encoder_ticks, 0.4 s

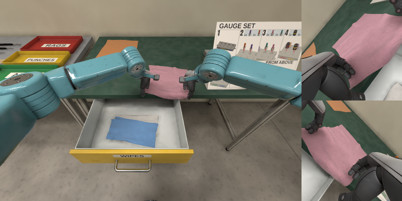R joints 86 40 -83 102 49 -75 65, 577 -165 903, -5 0 -100, 100 0 -5, 46, tips 15 16 124, 21 77 125, 4 78 125. L joints 86 13 -84 71 54 -68 50, 620 29 872, -12 3 -99, -97 21 12, 47, tips 15 -16 124, 21 -78 126, 4 -78 126. Torso joints 260. Base. Head 0 49. Camera 166 0 1311, 66 0 -75, 0 -100 0
3031,2502,1105,3208,2607,1197,2789,46,15,16,124,21,77,125,4,78,125,3031,2196,1091,2859,2664,1270,2618,47,15,-16,124,21,-78,126,4,-78,126,260,0,0,2048,2048,2602

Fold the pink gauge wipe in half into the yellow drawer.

3031,2501,1105,3207,2607,1198,2789,47,15,16,124,21,78,126,4,78,125,3025,2197,1089,2861,2658,1274,2623,47,15,-16,124,21,-78,126,4,-78,125,260,0,0,2048,2048,2602
